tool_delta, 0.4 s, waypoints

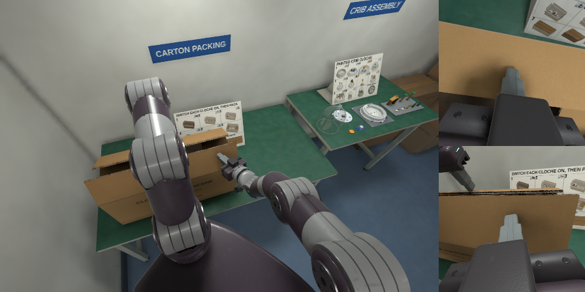R 4 704 486, -57 27 77, 81 1 59, 0. L -235 722 580, -8 96 25, 95 0 31, 0. Base. Head 35 52. Camera 1057, 0 79 61, 100 0 0

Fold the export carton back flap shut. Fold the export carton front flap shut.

R477517558494484501500 L471500532501491500501 B500500500 E499500
